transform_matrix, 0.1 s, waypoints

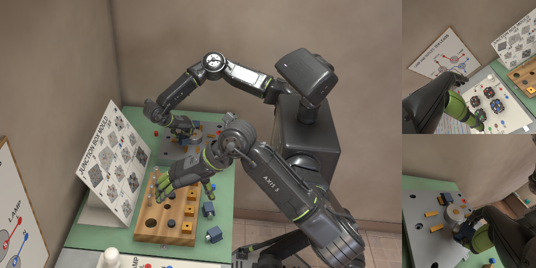R 444 -231 127, -11 -9 -99, -80 -58 14, 28, tips 15 25 124, 24 69 125, 6 68 126, -10 42 56, -22 42 51. L 352 390 471, 0 0 -100, -100 0 0, 96, tips 15 12 123, 21 -106 124, 4 -106 125, -13 -107 122, -28 -104 102. Base. Camera 278 1019 1173, 6 -77 -63, -99 -10 3
right matrix: 0.588 -0.802 -0.108 0.444 -0.809 -0.581 -0.092 -0.231 0.011 0.142 -0.990 0.127; gripper: 0.028; thumb: 0.015 0.025 0.124; index: 0.024 0.069 0.125; middle: 0.006 0.068 0.126; ring: -0.010 0.042 0.056; little: -0.022 0.042 0.051
left matrix: 0.000 -1.000 -0.002 0.352 -1.000 0.000 -0.002 0.390 0.002 0.002 -1.000 0.471; gripper: 0.096; thumb: 0.015 0.012 0.123; index: 0.021 -0.106 0.124; middle: 0.004 -0.106 0.125; ring: -0.013 -0.107 0.122; little: -0.028 -0.104 0.102
base: 0.000 0.000 0.000

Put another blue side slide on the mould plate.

right matrix: 0.431 -0.893 -0.128 0.426 -0.902 -0.427 -0.062 -0.213 0.001 0.143 -0.990 0.127; gripper: 0.014; thumb: 0.018 0.057 0.112; index: 0.022 0.053 0.120; middle: 0.006 0.052 0.119
left matrix: 0.001 -1.000 -0.001 0.352 -1.000 -0.001 -0.001 0.391 0.001 0.001 -1.000 0.471
